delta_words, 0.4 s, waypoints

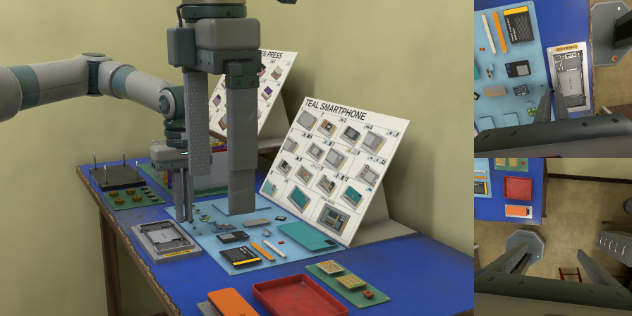R -23 167 548, 0 100 0, 35 0 -94, 128. L -127 434 1157, 0 100 0, -91 0 -41, 9. Base. Camera 1285, 0 25 97, 100 2 0

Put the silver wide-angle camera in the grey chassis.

R right 0 tipaway 0 L right 6 down 12 near 68 tipnear 1 close 1 B500500500
